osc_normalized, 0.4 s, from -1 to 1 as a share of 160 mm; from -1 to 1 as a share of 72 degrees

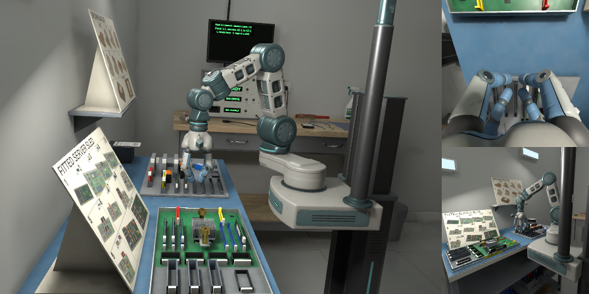R 431 -24 82, 0 1 -100, 70 -71 -1, 24, tips 0 -22 157, 22 0 158, 0 22 158, -22 0 157. Base. Camera 513 1277 486, -12 -97 -22, -99 11 7

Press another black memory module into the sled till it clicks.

[0.157, -0.468, -0.056, 0.000, 0.000, 0.000, 0.70, 0.000, 0.000, 0.000, 0.000, 0.000, 0.000, 0.000, 0.000, 0.000, 0.000, 0.000, 0.000, 0.000, 0.000, 0.000]
